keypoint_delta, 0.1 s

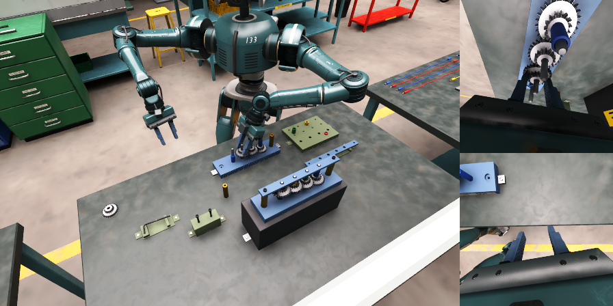R -280 661 730, 20 94 -27, -79 0 -61, 46. L 9 703 701, -36 91 -22, 51 -1 -86, 33. Base. Camera 779, -4 72 69, 100 6 0

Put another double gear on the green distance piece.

R500500500 L500501500506500489493500511 B500500500
